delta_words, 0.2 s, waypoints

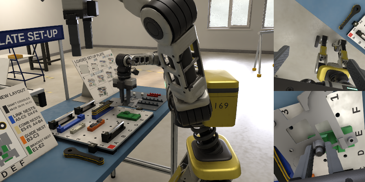R -74 439 1177, -1 100 1, 87 1 -49, 23. L -142 90 649, 0 100 0, 6 0 100, 110. Base. Camera 1403, -1 31 95, 100 4 0

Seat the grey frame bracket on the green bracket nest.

R left 2 down 10 near 39 cw 12 close 10 L right 0
